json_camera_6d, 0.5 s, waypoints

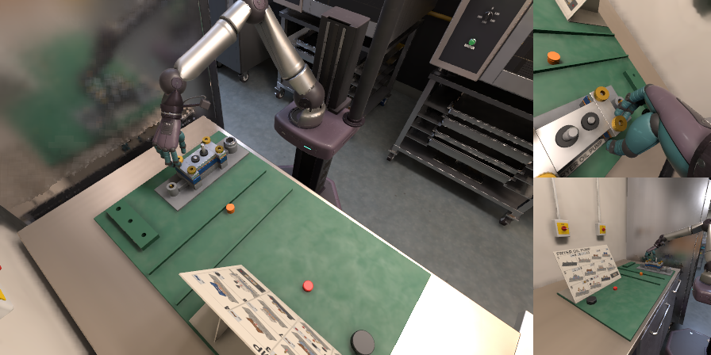R -284 -60 922, -2 60 80, -20 78 -60, 41, tips 15 8 125, 24 63 125, 6 64 126, -10 40 66, -22 39 59. Base. Camera 817, 2 -61 -79
{"arm": {"position": [-0.284, -0.060, 0.922], "rotation": [0.980, 0.172, -0.101, -0.198, 0.778, -0.597], "gripper": 0.041, "thumb": [0.015, 0.008, 0.125], "index": [0.024, 0.063, 0.125], "middle": [0.006, 0.064, 0.126], "ring": [-0.010, 0.040, 0.066], "little": [-0.022, 0.039, 0.059]}, "base": [0.000, 0.000, 0.000]}

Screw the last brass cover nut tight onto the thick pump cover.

{"arm": {"position": [-0.285, -0.060, 0.923], "rotation": [0.973, 0.197, -0.119, -0.229, 0.773, -0.591], "gripper": 0.003, "thumb": [0.017, 0.042, 0.118], "index": [0.021, 0.042, 0.120], "middle": [0.005, 0.039, 0.118], "ring": [-0.010, 0.040, 0.060], "little": [-0.020, 0.040, 0.055]}, "base": [0.000, 0.000, 0.000]}
